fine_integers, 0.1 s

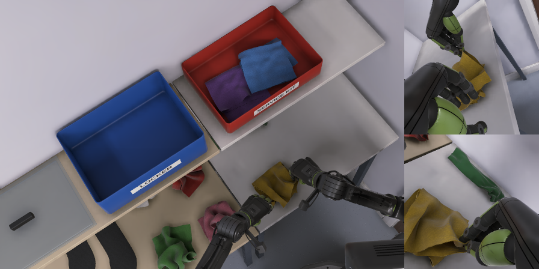R 449 -112 78, 12 2 -99, 99 11 13, 0, tips 12 47 123, 23 51 126, 3 52 125, -13 47 122, -28 49 109. L 408 61 92, 2 -10 -99, -24 96 -10, 34, tips 15 -22 124, 21 -71 125, 4 -72 125, -13 -72 121, -28 -74 110. Base. Camera 50 321 1932, 36 -13 -92, -55 -83 -10
44851,-11234,7766,20407,22787,1517,0,1193,4699,12282,2348,5117,12592,284,5173,12548,-1261,4668,12196,-2788,4930,10925,40811,6131,9221,-3842,31033,-1604,3437,1503,-2196,12413,2095,-7099,12532,408,-7167,12534,-1262,-7229,12125,-2784,-7443,10952,0,0,0

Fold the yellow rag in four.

45441,-11236,8778,20472,22736,1503,0,1820,7243,10921,1956,3505,11822,480,4388,12131,-1260,4714,12193,-2789,5002,10923,40790,6118,9228,-3841,31031,-1606,3421,1512,-2163,12457,2098,-7095,12533,404,-7222,12539,-1265,-7278,12126,-2772,-7381,10949,13,-2,1
